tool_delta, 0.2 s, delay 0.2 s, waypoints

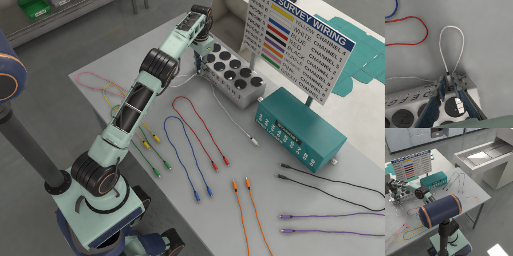R 15 1079 1011, 0 100 0, -63 0 78, 19. Base. Camera 1134, -2 84 55, 100 2 0

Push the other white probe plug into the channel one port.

R514499479499500500500 B500500500
